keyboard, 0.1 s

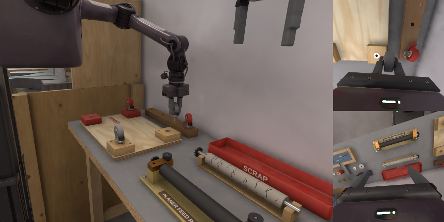R 182 -9 460, 0 100 0, -42 0 91, 110. L 47 299 954, 0 100 0, 85 0 53, 27. Base. Camera 1285, 1 30 95, 100 -3 0

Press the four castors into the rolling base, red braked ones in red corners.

L> f1 s5 q1 x27
